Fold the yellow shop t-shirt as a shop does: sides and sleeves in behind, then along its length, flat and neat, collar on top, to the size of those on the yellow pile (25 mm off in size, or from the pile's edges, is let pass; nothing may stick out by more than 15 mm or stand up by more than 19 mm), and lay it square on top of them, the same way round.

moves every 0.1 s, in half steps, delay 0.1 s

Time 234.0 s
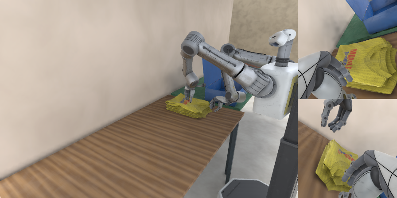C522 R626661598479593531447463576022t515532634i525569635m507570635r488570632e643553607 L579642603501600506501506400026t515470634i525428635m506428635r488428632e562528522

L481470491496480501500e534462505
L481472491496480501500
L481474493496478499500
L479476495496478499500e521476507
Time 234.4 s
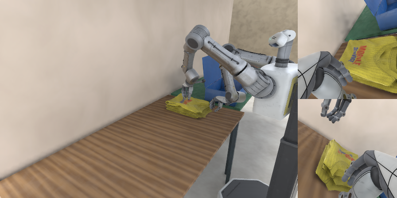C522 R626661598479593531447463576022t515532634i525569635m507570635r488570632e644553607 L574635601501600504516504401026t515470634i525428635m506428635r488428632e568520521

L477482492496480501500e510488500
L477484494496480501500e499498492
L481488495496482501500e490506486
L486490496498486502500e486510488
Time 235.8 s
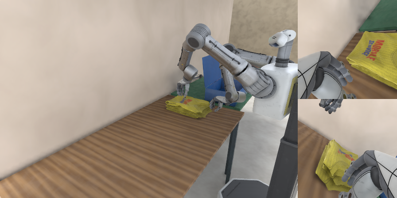C522 R626661598479593531447463576022t515532634i525569635m507570635r488570632e644553607 L565631600500600500537500407026t515470634i525428635m506428635r488428632e567518516

L482504538e474540512
L479504545e470548512
L477504545e470552514
L477504545e470554512
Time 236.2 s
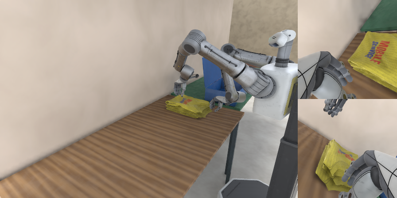C522 R625661598479593531447463576022t515532634i525569635m507570635r488570632e644553607 L560632609500600499537499407026t515470634i525428635m506428635r488428632e563525518

L480504541e474552512
L485502532e480542511
L491500521e487530508
L499498510e493518505
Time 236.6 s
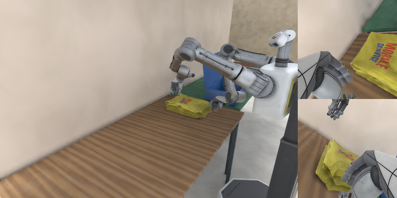C522 R625661598479593531447463576022t515532634i525569635m507570635r488570632e644553607 L556633617501600499537499407026t515470634i525428635m506428635r488428632e557535521

L502498502e495510503
Le497506504
hold
L504500501
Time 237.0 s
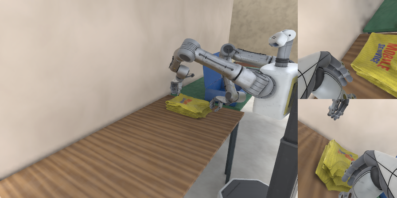C522 R626661598479593531447463576022t515532634i525569635m507570635r488570632e643553607 L555633618500600500537500407026t515470634i525428635m506428635r488428632e557537521

L500504502504500503500
L495514503510502503500
L493524505514506504500e484530496
L489534506518508505500e475548490
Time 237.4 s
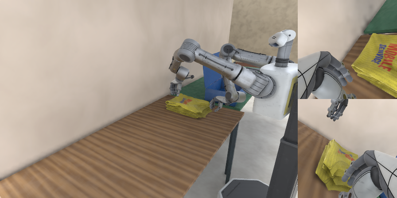C522 R626661598479593531447463576022t515532634i525569635m507570635r488570632e643553607 L554636619499600504536504407026t515470634i525428635m506428635r488428632e557537521

L485540506521508505500e475552490
L485542508523508506500
L486542510523510506500
L484542510523510506500
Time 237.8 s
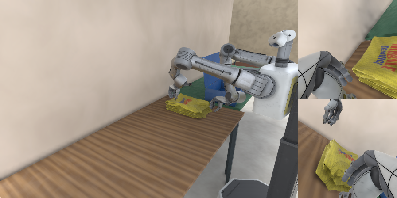C522 R625661598479593531447463576022t515532634i525569635m507570635r488570632e643553607 L550644621496598520529520407026t515470634i525428635m506428635r488428632e551547518

L483542508523508506500
L483542508523508506500
L482542509525508508500
L482542511525508508500e486622459
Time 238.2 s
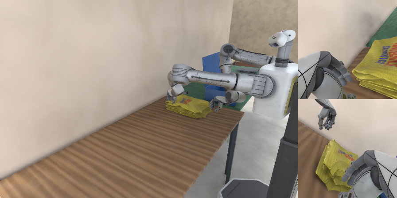C522 R625661598479593531447463576022t515532634i525569635m507570635r488570632e644553607 L546654624495593536522536409026t515470634i525428635m506428635r488428632e545567511

L482542509523508506500e494624459
L482542509523508506500e503626464
L480544509525508506500
L480544509525508506500
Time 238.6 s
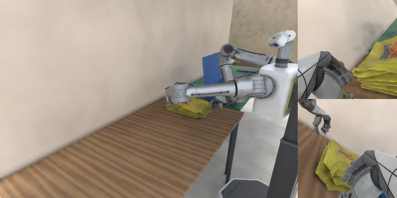C522 R625661598479593531447463576022t515532634i525569635m507570635r488570632e644553607 L542663627494585552515552416026t515470634i525428635m506428635r488428632e544591503

L482544509523508506500
L484540510521508507500
L489530506518506505500
L493520503514502504500
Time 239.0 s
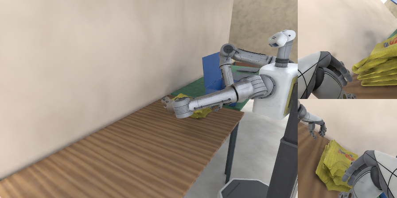C522 R626661598479593531447463576022t515532634i525569635m507570635r488570632e644553607 L537672629495576565507565424026t515470634i525428635m506428635r488428632e548612499

L500508502
L502500500502500500500
hold
hold
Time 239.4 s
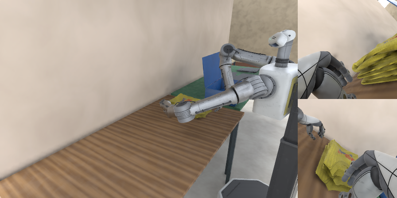C522 R626661598479593531447463576022t515532634i525569635m507570635r488570632e644553607 L537674630494573568506568427026t515470634i525428635m506428635r488428632e550619499

hold
L502498500
L504494503498498500500t499504500i500496500m500496500r500496499
L503486505496496499500t499507500i500493500m500493500r500492499
L503476507490494499500t499509500i500491500m500491500r500491500
L504468511486490498500
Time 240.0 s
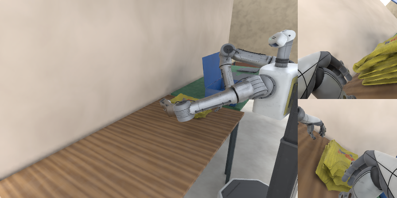C522 R625661598479593531447463576022t515532634i525569635m507570635r488570632e644553607 L537672630494575566508566426036t514475634i525423635m506423635r488422631e549617500

L502462514482488497500e485442530
L504462517480486497500e486440536
L503462521478486497500e490440543
L505466521478486497500e493442547
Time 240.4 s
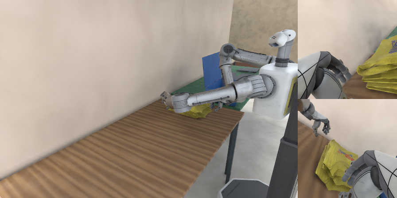C522 R626661598479593531447463576022t515532634i525569635m507570635r488570632e643553607 L537665634490583555517556419045t514480634i525419635m506419635r488418632e546606504

L505468521481486495500e496442552
L507474523481486495500e500444553
L506478525481486495500e505454559
L506482525481486495500
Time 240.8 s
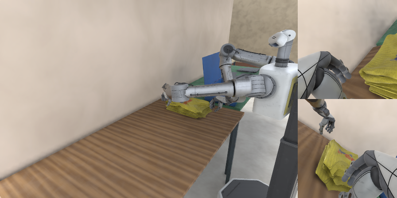C522 R626661598479593531447463576022t515532634i525569635m507570635r488570632e643553607 L537660638488591540528542414045t514480634i525419635m506419635r488418632e545595513

L504486527481484493500
L505488531481484491500
L505486535483484491500
L507486535483484493500
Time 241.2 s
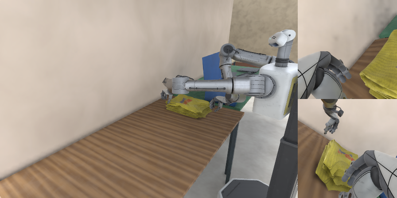C522 R626661598479593531447463576022t515532634i525569635m507570635r488570632e643553607 L537658643490596528539529413045t514480634i525419635m506418635r488418632e548587525

L507490535483484493500
L507490537483486491500
L507492537483486491500
L507492537483484493500
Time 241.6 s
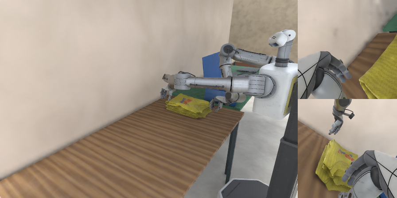C522 R626661598479593531447463576022t515532634i525569635m507570635r488570632e643553607 L538656650494599514550515415045t514480634i525419635m506418635r488418632e553585538

L507496535483484491500
L507500535485484492500
L505508533485484490500
L505516531485486490500
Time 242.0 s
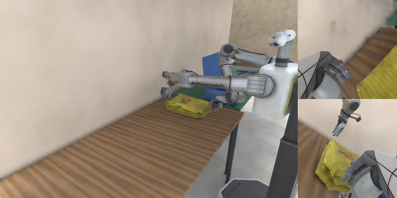C522 R626661598479593531447463576022t515532634i525569635m507570635r488570632e643553607 L539657659501600499561499421045t514480634i525419635m506418635r488418632e562586552

L506518527489488492500
L505514519493490495500
L505506509
L506500501498498500500
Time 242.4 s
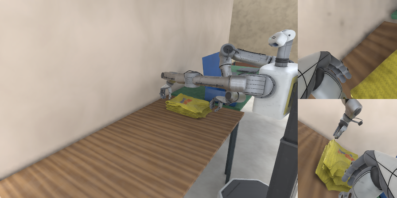C522 R626661598479593531447463576022t515532634i525569635m507570635r488570632e643553607 L540660664509599491567488427045t514480634i525419635m506418635r488418632e574591566

hold
hold
hold
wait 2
L505496495
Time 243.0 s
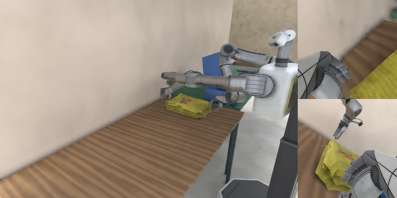C522 R626661598479593531447463576022t515532634i525569635m507570635r488570632e643553607 L540661664509599491568487427045t514480634i525419635m506418635r488418632e576591568

hold
hold
hold
L507502497
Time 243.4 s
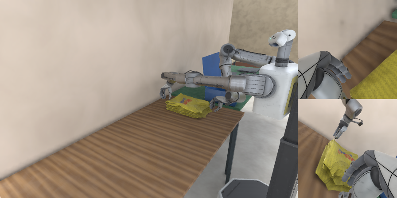C522 R626661598479593531447463576022t515532634i525569635m507570635r488570632e643553607 L540661664509599491568487427045t514480634i525419635m506418635r488418632e576591567

L507506497
L504514499
L504520499
L507524497
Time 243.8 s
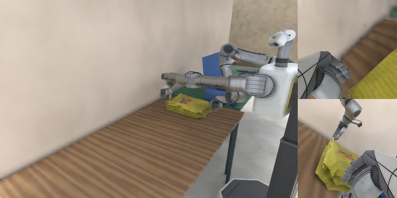C522 R626661598479593531447463576022t515532634i525569635m507570635r488570632e643553607 L540663664509599491568487427045t514480634i525419635m506418635r488418632e577592568

L507524497
L507524497
L505522497
L506516499
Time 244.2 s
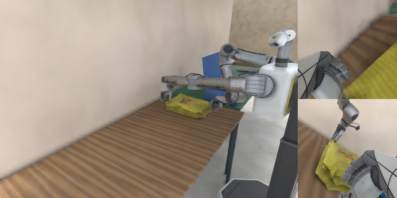C522 R626661598479593531447463576022t515532634i525569635m507570635r488570632e643553607 L540669664509599491568487427045t514480634i525419635m506418635r488418632e579596569

L505510497
L505504495
L505500495
hold
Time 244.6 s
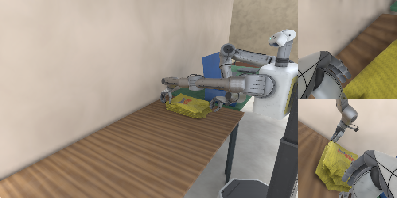C522 R626661598479593531447463576022t515532634i525569635m507570635r488570632e643553607 L540671665509599491568487427046t513480634i525419635m506418635r488418632e582598571

Lt500499500
Lt500498500i500501500r500501500
L507498493t501494500i500504500m500504500r500505500
L509498491
L510498489t501495500i500505500m500504500r500505500
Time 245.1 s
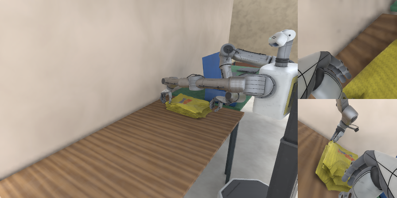C522 R626661598479593531447463576022t515532634i525569635m507570635r488570632e643553607 L540671664509599491568487427043t514479634i525420635m506419635r488420632e582598571

L509496491t501496500i500504500m500504500r500505500
L509496491t501497500i500504500m500504500r500505500
L509496491t501497500i500504500m500504500r500505500
L507496491t501497500i500504500m500504500r500506500
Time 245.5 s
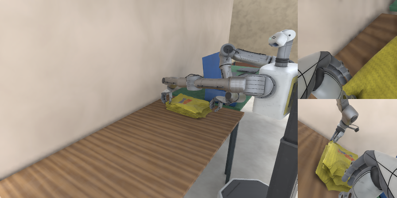C522 R626661598479593531447463576022t515532634i525569635m507570635r488570632e643553607 L542671663509599491568487427031t515472634i525425635m506425635r489427632e578597568

L509498491t500497500i500504500m500504500r500505500
L509498491t500497500i500505500m500504500r500506500
L509496493t500497500i500505500m500504500r500506500
L509496493i500505500m500504500r500506500
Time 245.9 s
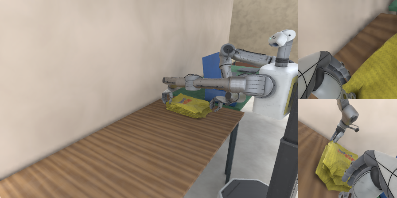C522 R626661598479593531447463576022t515532634i525569635m507570635r488570632e643553607 L542671662509599491568487427023t515468634i525430635m506429635r489432632e575596566

L509496493t500497500i500505500m500505500r500506500
L509496491t500497500i500506500m500505500r500506500
L507496491t501496500i500506499m500505500r500506500
Lt501496500i500507499m500505500r500506500
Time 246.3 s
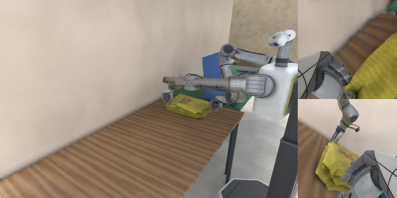C522 R626661598479593531447463576022t515532634i525569635m507570635r488570632e643553607 L543671661509599491568487427016t516466634i525434636m506434635r489440632e573595564

Lt501495500i500507500m500506500r500506500
Lt501494500m500506500
Lt501493499i499508499m500507499
Lt501497499i499509498m500507499
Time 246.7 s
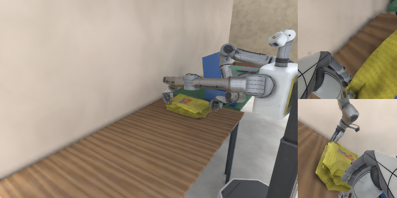C522 R626661598479593531447463576022t515532634i525569635m507570635r488570632e643553607 L544671661509599491568488427010t516465635i526440637m506438636r489448632e573595563

Li499507498m500508499
Li499503499m500508499
Lt502484496i498508497m500504497
Lt504469490i496514494m499507495
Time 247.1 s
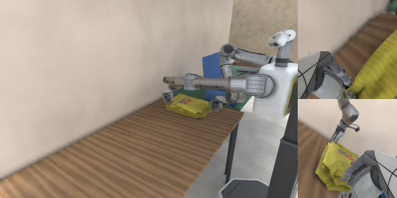C522 R626661598479593531447463576022t515532634i525569635m507570635r488570632e643553607 L544671661509599491568487427007t515468635i525446636m507444637r489449632e573595563

Lt506458482i495520490m499510493
Lt505459482
Lt505459482i496521490
Lt505460482m498512494
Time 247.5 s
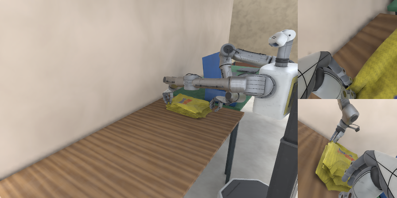C522 R626661598479593531447463576022t515532634i525569635m507570635r488570632e643553607 L544671661509599491568487427004t516464635i524445636m508444636r489449632e573595563

L504496499t505460482
L504490499t505460481m498513493
L504480499t505460481
L506470499t505460481
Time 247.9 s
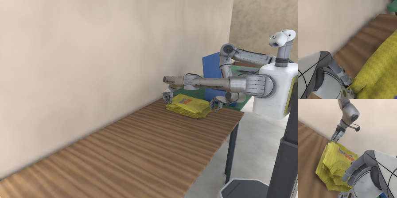C522 R626661598479593531447463576022t515532634i525569635m507570635r488570632e643553607 L544670661509599491568487427003t516464635i525446636m506443636r489449632e572595563

L510460500t505460481
L512456500t505460481
L512456500t505460481
L514456500500498502500t505460481
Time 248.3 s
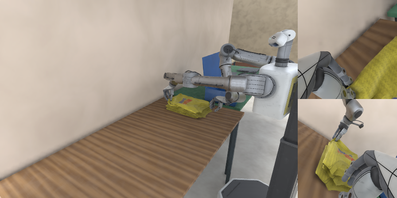C522 R626661598479593531447463576022t515532634i525569635m507570635r488570632e643553607 L545662661509599491568488427003t516464635i525446636m506443636r489449632e570590562

L516456500502496502500t505460481
L520460501502494502500t505460481
L524460502502492502500t505460481
L526460500502492502500t505460481
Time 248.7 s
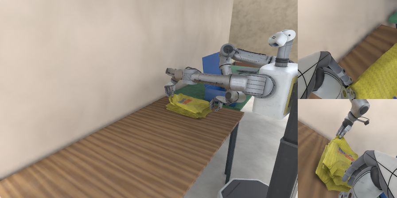C522 R625661598479593531447463576022t515532634i525569635m507570635r488570632e643553607 L549654662507599493570490430003t516464635i525446636m506443636r489449632e569584561

L528460500502492502500t505460481
L530464502502492502500t505460481
L530466502504490503500t505460481
L532468503504490503500t505460481
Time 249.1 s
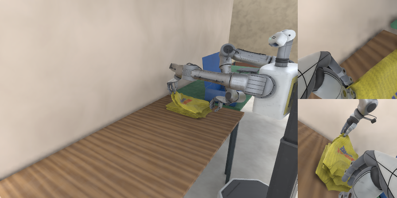C522 R626661598479593531447463576022t515532634i525569635m507570635r488570632e643553607 L554646662506600495575492434003t516464635i525446636m506443636r489449632e569577561

L534468501501490504500t505460481
L536470501501490504500t505460481
L538472504503490505500t505460481
L538474504503490505500t505460481
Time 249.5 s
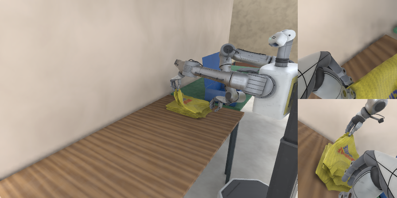C522 R626661598479593531447463576022t515532634i525569635m507570635r488570632e643553607 L560640663503600498580496440003t516464635i525446636m506443636r489449632e570572562

L540476504503490505500t505460481
L542480504501490504500t505460481
L540480504502492502500t505460481
L542482504t505460481
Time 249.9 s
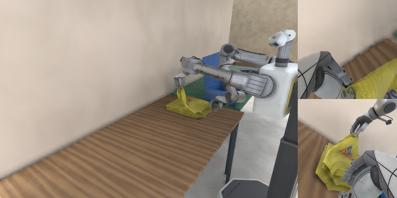C522 R626661598479593531447463576022t515532634i525569635m507570635r488570632e643553607 L567636664501600500584499445003t516464635i525446636m506443636r489449632e574567565

L542486504t505460481
L540486504t505460481
L536488503t505460481
L528492502t505460481
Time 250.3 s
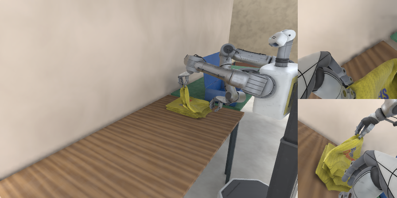C522 R626661598479593531447463576022t515532634i525569635m507570635r488570632e643553607 L576633665500600500585500447003t516463635i525446636m506443636r489449632e577565567

L520494501t505460481
L510496500t505460481
Lt505460481
Lt505460481
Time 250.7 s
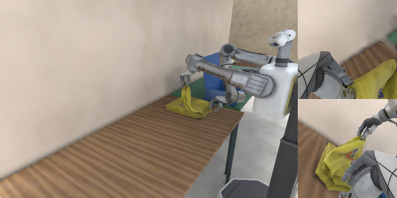C522 R626661598479593531447463576022t515532634i525569635m507570635r488570632e643553607 L580632666500600500585500447003t516463635i525446636m506443636r489449632e578564568

Lt505460481
Lt505460481
Lt505460481
L502498500t505460481
L500498500t505460481
Lt505460481
Lt505460481
Lt505460481
